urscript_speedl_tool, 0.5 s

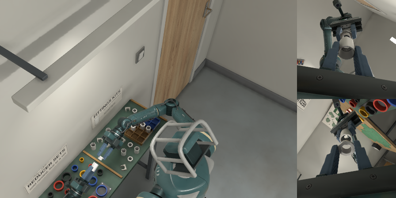R -124 1537 816, -52 35 -78, 66 74 -11, 30. L -169 1565 751, 53 -34 78, -36 -92 -16, 29. Base. Camera 1764, 6 78 62, 100 -8 0

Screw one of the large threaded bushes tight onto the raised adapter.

speedl(in_tool([-0.002, -0.001, 0.028, 0.00, 0.00, 0.00]), a=5) # right
rq_move(197) # right
speedl(in_tool([0.000, 0.000, 0.000, 0.00, 0.00, 0.00]), a=5) # left
rq_move(199) # left
set_base([0.000, 0.000, 0.000])
